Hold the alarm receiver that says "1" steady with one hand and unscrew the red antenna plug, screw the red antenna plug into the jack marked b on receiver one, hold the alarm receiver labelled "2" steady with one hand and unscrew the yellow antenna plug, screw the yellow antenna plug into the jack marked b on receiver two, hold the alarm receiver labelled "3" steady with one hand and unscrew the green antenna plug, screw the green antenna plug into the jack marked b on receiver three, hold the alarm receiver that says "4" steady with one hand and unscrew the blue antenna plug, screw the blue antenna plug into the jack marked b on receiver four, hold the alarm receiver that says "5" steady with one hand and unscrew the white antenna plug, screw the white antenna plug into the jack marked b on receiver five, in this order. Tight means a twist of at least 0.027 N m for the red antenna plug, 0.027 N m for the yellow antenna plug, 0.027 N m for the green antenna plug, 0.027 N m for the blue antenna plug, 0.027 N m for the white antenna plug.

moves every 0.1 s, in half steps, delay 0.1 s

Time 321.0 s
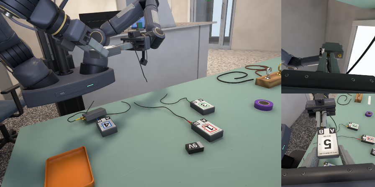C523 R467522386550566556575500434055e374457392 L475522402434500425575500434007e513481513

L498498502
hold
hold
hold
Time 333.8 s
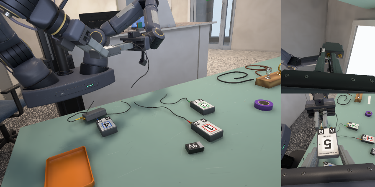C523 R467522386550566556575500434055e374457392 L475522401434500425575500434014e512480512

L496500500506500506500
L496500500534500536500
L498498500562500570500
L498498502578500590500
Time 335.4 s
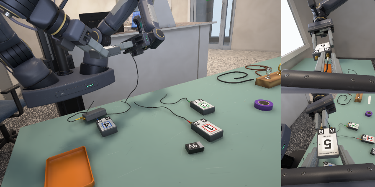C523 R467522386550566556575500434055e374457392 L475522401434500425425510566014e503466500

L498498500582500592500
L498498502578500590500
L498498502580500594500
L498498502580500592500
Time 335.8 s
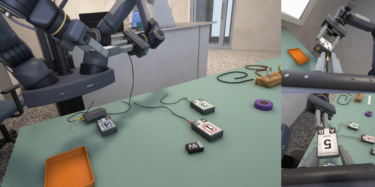C523 R467522386550566556575500434055e374457392 L475522401434500425447429547014e501464497

L498498500582500592500
L498500500580500590500
L498500502578500590500
L498498502570500580500
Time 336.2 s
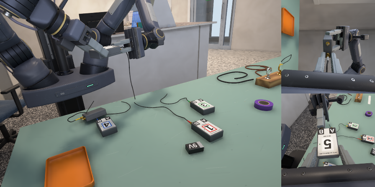C523 R467522386550566556575500434055e374457392 L475522401434500425508401493014e499463495

L498498502558500566486
L498498500534500538500
L498500500512500514500
hold
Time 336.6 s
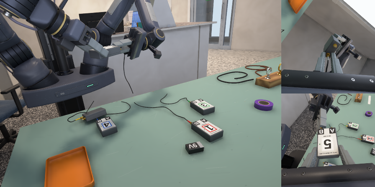C523 R467522386550566556575500434055e374457392 L475522401434500425537414466008e498462494

L498498502
hold
hold
hold
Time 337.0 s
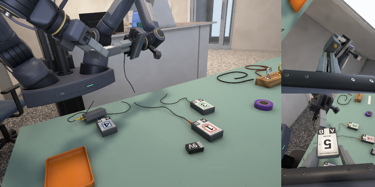C523 R467522386550566556575500434055e374457392 L475522401434500425538414466007e498462494

L498498502470500466500
L498498502440500432500
L498498502428500416500
L498498500428500418500
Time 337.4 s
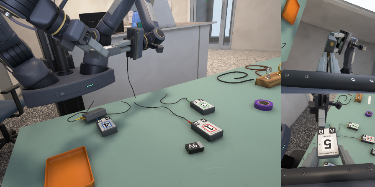C523 R467522386550566556575500434055e374457392 L475522401434501425501400498007e499462495

L498498500426500416500
L498498502426500416500
L498498502426500418500e514512512
L498498502426500416500
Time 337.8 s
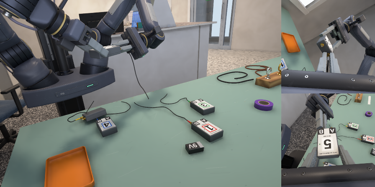C523 R467522386550566556575500434055e374457392 L475522401434500425446430547007e501464497

L498498502426500416500
L498498502428500416500
L498498500428500418500
L498498502426500416500
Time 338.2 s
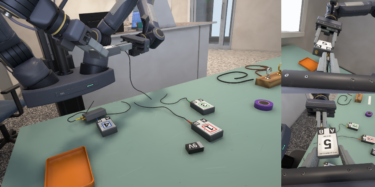C523 R467522386550566556575500434055e374457392 L475522401434500425425504566007e502466499

L498498502428500418500
L498498502428500416500
L498498502428502416500
L498498502430502420500
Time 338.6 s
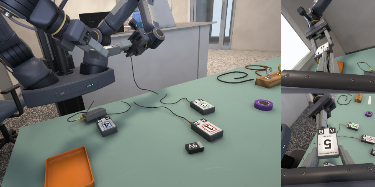C523 R467522386550566556575500434055e374457392 L475522401434500425450574544007e504468502

L496498502442500434500
L496498502458500450500
L498498502470500464500
L498498502476500474500
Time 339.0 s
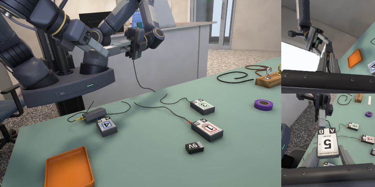C523 R467522386550566556575500434055e374457392 L475522401434501425484598515008e505469503

L498498502484500484500
hold
hold
L498498500500500500514
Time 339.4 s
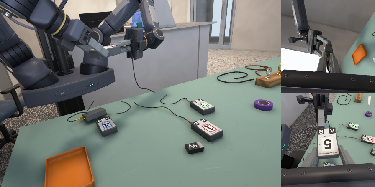C523 R467522386550566556575500434055e374457392 L475522401434500425490599508008e506469504

hold
hold
hold
hold
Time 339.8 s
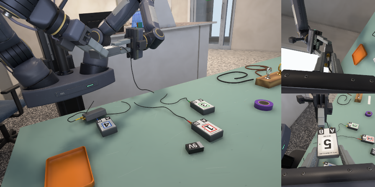C523 R467523386550566556575500434055e374457392 L475522401434500425490599508022e506469503

L498500502
hold
L502500504516500518500
L506498510542498548540
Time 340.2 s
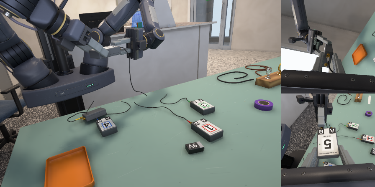C523 R467523386550566556575500434055e374457392 L475522401434500425486598512022e506469503

L506498512562496566540
L502498508568494570540
L500498504572490570540
L498498502576490566539
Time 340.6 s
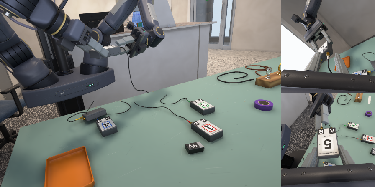C523 R467522386550566556575500434055e374457392 L476522403437505423443564551049e501464503

L500498498580492562500
L506498494582492558500
L510500490568494538500
L512500490546496506500
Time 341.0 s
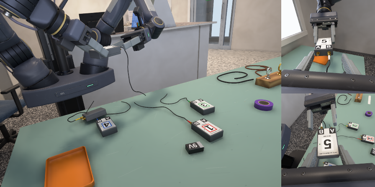C523 R467522386550566556575500434055e374457392 L478522402436523427425504567074e494457501

L504500486534498482500
L492498484530500474500
L480496476530500474500
L474498472528500474500
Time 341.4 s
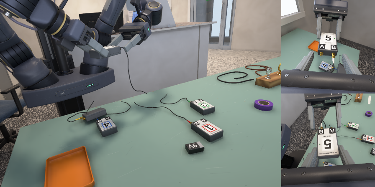C523 R467522386550566556575500434055e374457392 L477522398442549435425499566073e487452498

L470498468524500478500
L470498468520498482500
L476498474514498488500
L482498484508500492460
